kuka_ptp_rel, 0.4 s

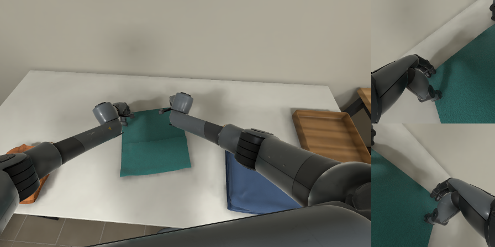R joints 42 8 -58 41 9 -37 61, 684 -48 822, 3 1 -100, 100 5 3, 49, tips 17 14 124, 27 80 125, 6 79 125, -15 79 121. L joints 44 34 -76 56 23 -28 68, 681 198 819, 3 -2 -100, -100 3 -3, 49, tips 17 -14 124, 27 -80 125, 6 -80 125, -16 -80 121. Torso joints 807. Base. Head -9 56. Camera 120 -11 1550, 55 -9 -83, -16 -99 0

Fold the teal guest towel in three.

R: PTP_REL {A1 0.49, A2 -1.07, A3 -0.32, A4 -2.57, A5 0.06, A6 1.41, A7 0.21}
R: GRIP(49.1)
L: PTP_REL {A1 -0.01, A2 -0.68, A3 -0.11, A4 -1.21, A5 0.10, A6 0.58, A7 -0.18}
L: GRIP(50.2)
L: SET_thumb({thumb_x 0.0, thumb_y 1.0, thumb_z 0.0})
